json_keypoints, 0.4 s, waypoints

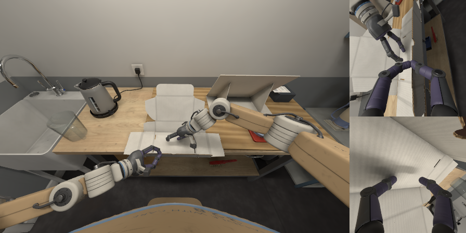R 420 6 47, 13 52 -85, -37 82 44, 49, tips 0 -33 145, 0 33 146. L 319 70 99, 59 -64 -50, -67 -4 -74, 0, tips 0 12 143, 0 2 141. Base. Head 0 48. Camera 93 2 594, 67 0 -75, 0 -100 0
{"right": {"points": [405.0, -56.3, 148.4, 433.0, -22.6, 31.5, 407.5, 33.9, 62.1], "thumb": [0.0, -32.8, 145.4], "index": [0.0, 33.0, 146.2]}, "left": {"points": [248.4, 146.4, 158.9, 312.2, 69.5, 91.8, 325.7, 70.3, 106.6], "thumb": [0.0, 11.5, 143.0], "index": [0.0, 1.7, 140.9]}, "base": [0.0, 0.0, 0.000], "head": [0.002, 0.839]}

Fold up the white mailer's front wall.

{"right": {"points": [404.4, -57.1, 142.6, 433.1, -27.5, 23.0, 403.8, 37.9, 59.0], "thumb": [0.0, -43.0, 147.6], "index": [0.0, 33.4, 146.2]}, "left": {"points": [243.8, 152.5, 162.0, 308.3, 75.5, 95.7, 321.6, 76.3, 110.7], "thumb": [0.0, 6.7, 141.6], "index": [0.0, 6.7, 139.1]}, "base": [-0.1, -0.5, 0.000], "head": [0.003, 0.837]}
